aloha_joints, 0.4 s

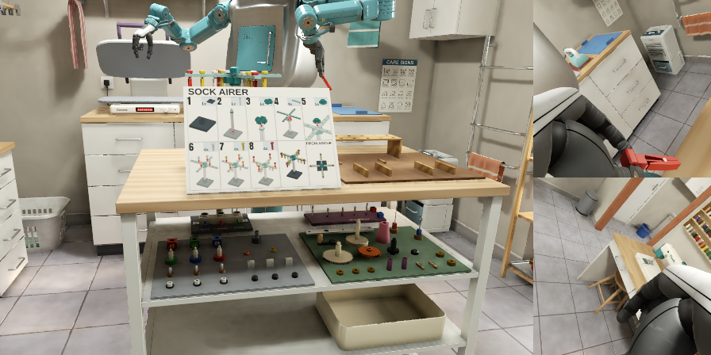R joints -16 65 30 128 61 -77 23, 377 -421 1235, 5 0 -100, 100 0 5, 27, tips 15 18 124, 15 76 125, 6 44 75. L joints 60 84 -74 132 112 -103 -104, 161 358 1180, -11 17 -98, 92 40 -3, 7, tips 15 -31 124, 15 -61 125, 6 -45 63. Torso joints 536. Base. Camera 1550 1126 1208, -78 -57 -27, -59 80 2
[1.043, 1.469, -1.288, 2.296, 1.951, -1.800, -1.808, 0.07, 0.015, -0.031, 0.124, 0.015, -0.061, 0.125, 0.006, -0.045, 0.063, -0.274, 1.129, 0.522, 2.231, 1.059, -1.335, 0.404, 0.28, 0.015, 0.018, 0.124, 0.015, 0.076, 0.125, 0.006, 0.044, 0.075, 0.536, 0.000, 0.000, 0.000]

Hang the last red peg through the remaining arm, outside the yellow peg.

[1.157, 1.457, -1.124, 2.235, 2.235, -1.547, -1.636, 0.00, 0.015, -0.042, 0.121, 0.017, -0.051, 0.122, 0.006, -0.045, 0.063, -0.274, 1.128, 0.523, 2.231, 1.060, -1.336, 0.403, 0.28, 0.015, 0.017, 0.124, 0.015, 0.076, 0.125, 0.006, 0.044, 0.075, 0.536, 0.000, 0.000, 0.000]
